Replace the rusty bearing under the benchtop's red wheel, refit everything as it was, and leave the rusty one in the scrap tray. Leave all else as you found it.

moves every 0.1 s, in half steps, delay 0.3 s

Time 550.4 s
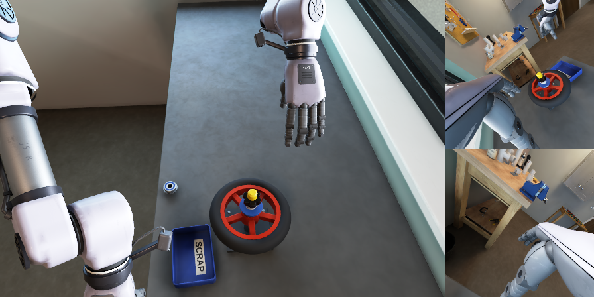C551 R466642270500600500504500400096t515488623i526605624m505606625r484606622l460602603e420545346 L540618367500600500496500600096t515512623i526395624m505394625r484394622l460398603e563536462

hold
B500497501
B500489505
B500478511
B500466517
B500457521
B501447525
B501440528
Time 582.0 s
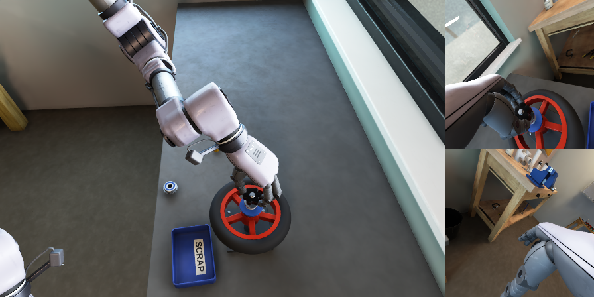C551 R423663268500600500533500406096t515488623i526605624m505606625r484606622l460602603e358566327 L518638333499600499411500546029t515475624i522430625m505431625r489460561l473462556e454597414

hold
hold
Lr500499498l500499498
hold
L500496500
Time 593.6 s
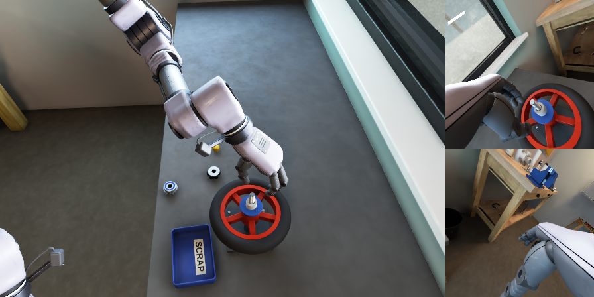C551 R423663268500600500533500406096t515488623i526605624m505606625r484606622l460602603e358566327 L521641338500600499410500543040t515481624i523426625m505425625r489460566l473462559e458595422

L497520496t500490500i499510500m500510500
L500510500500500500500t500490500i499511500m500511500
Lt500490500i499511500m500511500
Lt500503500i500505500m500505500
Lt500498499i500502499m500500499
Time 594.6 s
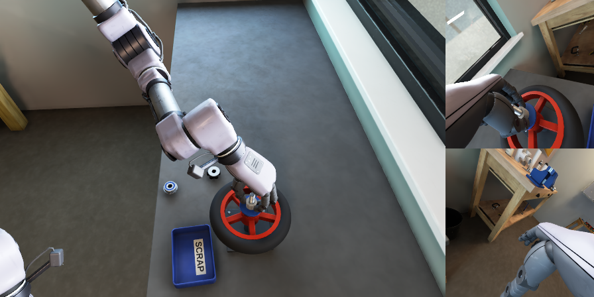C551 R423663268500600500533500406096t515488623i526605624m505606625r484606622l460602603e358566327 L518647333500600500410500543019t515472624i522438626m505437625r489460564l473462558e451599412

L500458500r500499498
L500454500
L500454500
L500458500
L502466500
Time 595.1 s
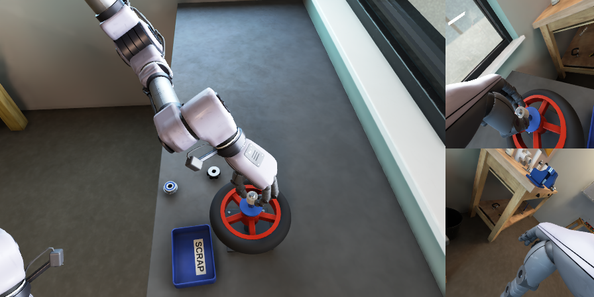C551 R423663268500600500533500406096t515488623i526605624m505606625r484606622l460602603e358566327 L518638333500600499410500543018t515471624i522438625m505437626r489459561l473461555e454597414

L500478500
L500490500
hold
hold
L497496505
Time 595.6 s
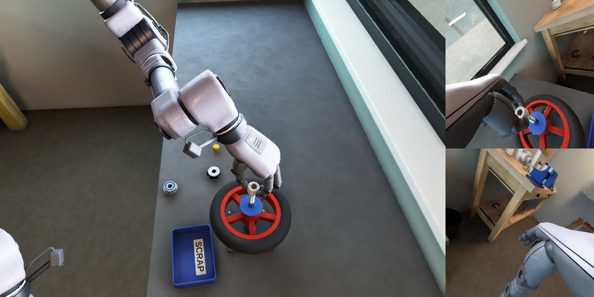C551 R423663268500600500533500406096t515488623i526605624m505606625r484606622l460602603e358566327 L518631333500600499410500543018t515471624i522438625m505437626r488459561l473461555e456596414

L488494514
L470508536
L451526557502500500500
L438542574502500498500
L436546574
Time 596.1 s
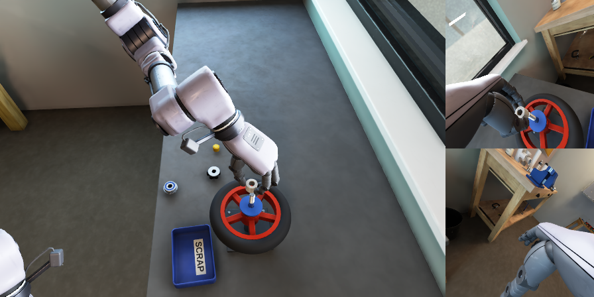C551 R423663268500600500533500406096t515488623i526605624m505606625r484606622l460602603e358566327 L517630334500600499410500543018t515471624i522438625m505437626r488459561l473461555e456596416

L432550579
L432548577502500500500
L432550579502500498500
L430550579
L432550579
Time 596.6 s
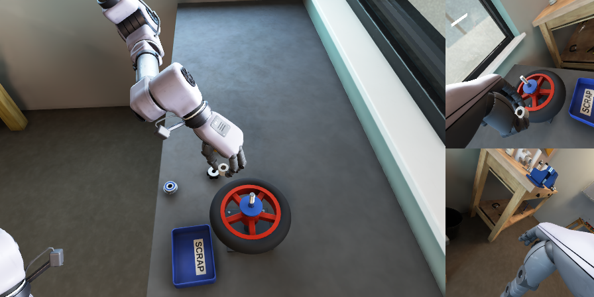C551 R423663268500600500533500406096t515488623i526605624m505606625r484606622l460602603e358566327 L499642355502600500410502543018t515471624i522438625m505437626r488459561l473461555e445598442

L432552579502500500500t501495499m500503498
L436556574502500498500
L439564569
L449578557
L463590543500500500500
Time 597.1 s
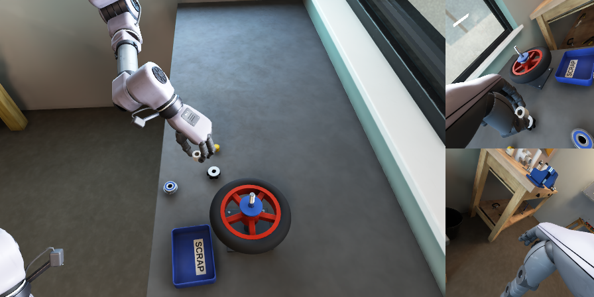C551 R423663268500600500533500406096t515488623i526605624m505606625r484606622l460602603e358566327 L482655375504600501410503543018t515472624i522438625m505438625r488459561l473461555e428595460

L478588524
L492574510t500496500i500502500m500502500
L500548500t500499500i500501500m500501500
L502528500t500500499i500499500m500499500
Lt500501500
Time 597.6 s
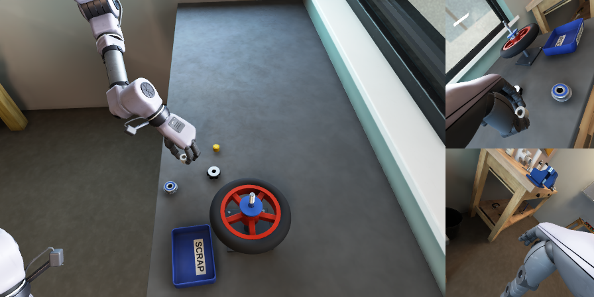C551 R423663268500600500533500406096t515488623i526605624m505606625r484606622l460602603e358566327 L473676385504600501410503543019t515472624i522438626m505438625r488459561l473461555e416596462

L500502500t500501500i500499500m500499500
Lt500501500i500499500m500499500
Lt500503500i500497500m500497500
Lt500506500i501491500m500493500r500500502l500500501
Lt500508500i501489500m500490500r500501503l500501503
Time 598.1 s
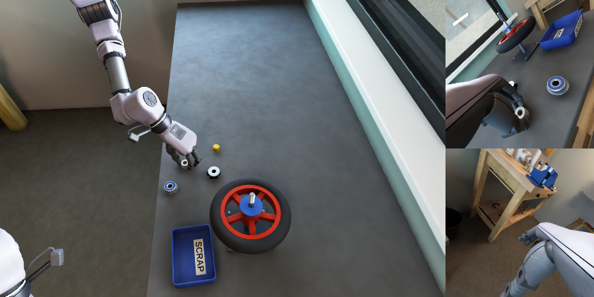C551 R423663268500600500533500406096t515488623i526605624m505606625r484606622l460602603e358566327 L474679384504600501410503543022t515474624i522437626m505436625r488459561l473461555e415597460

L500490500t500505500r500501504
L500472500l500501503
L504444499r500500502
L511416494t500499500i500501500m500501500
L528404483t500502500i500498500m500497500r500500501
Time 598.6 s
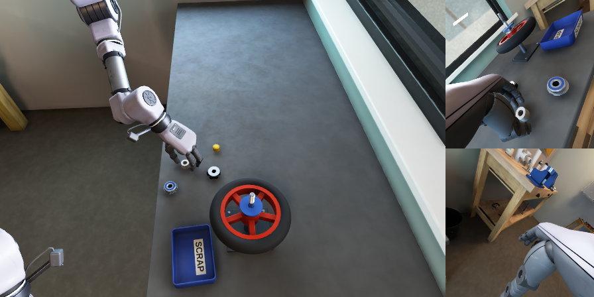C551 R423663268500600500533500406096t515488623i526605624m505606625r484606622l460602603e358566327 L473678385504600501410503543040t515481624i523426626m505426625r489460564l473462558e416597460

L549412467t500506500i501494500m500494500
L569430454500500502500t500510500i501491500m500490500
L584446445t500511500i501489500m500489500
L589458440498500502500t500508500m500492500
L593464437t500505500
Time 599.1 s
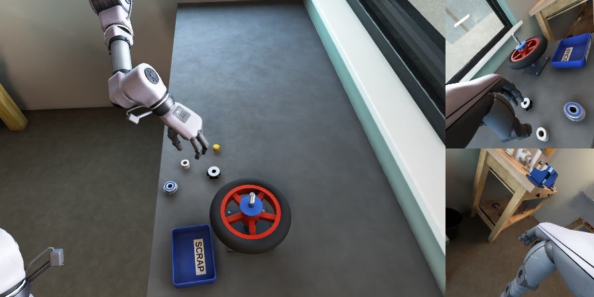C551 R423663268500600500533500406096t515488623i526605624m505606625r484606622l460602603e358566327 L481658380504600501410503543048t515484624i523421626m505422625r489460566l473463559e424593465

L591468440500500502500
L593466439500500502500
L591468440498500502500
L589470438
L576476432
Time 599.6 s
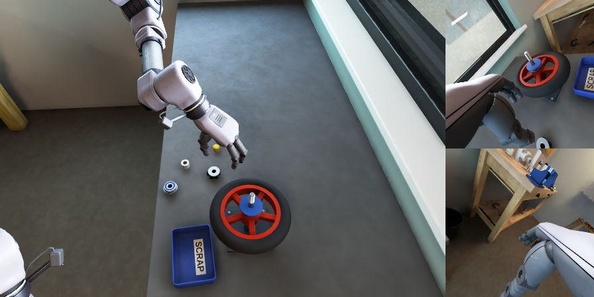C551 R423663268500600500533500406096t515488623i526605624m505606625r484606622l460602603e358566327 L506647363501600501410501543067t515494624i524412626m505412625r489460566l473463559e453591450

L556484425500500500500
L526500425
L499514423
L480524432
L474528444498500500500t500499500i500499500
